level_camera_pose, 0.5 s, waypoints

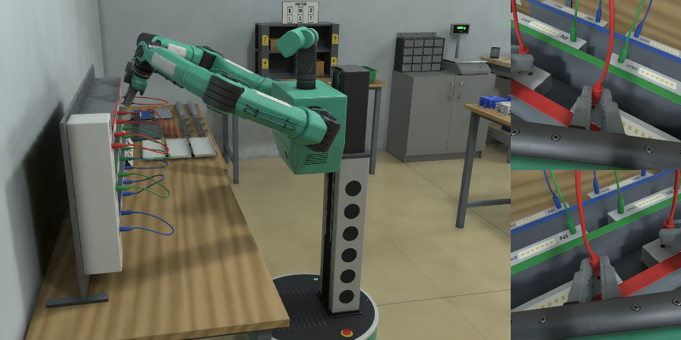R -466 405 1976, -33 85 -40, 19 -36 -91, 11. L -445 405 1861, -48 84 26, 18 38 -91, 11. Base. Camera 822, 0 33 94, 100 0 0
R384601744467585460519464409011 L389601715452584526518538409011 B500500500

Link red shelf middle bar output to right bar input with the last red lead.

R379601743467585460519464409000 L384601714452584526518538409000
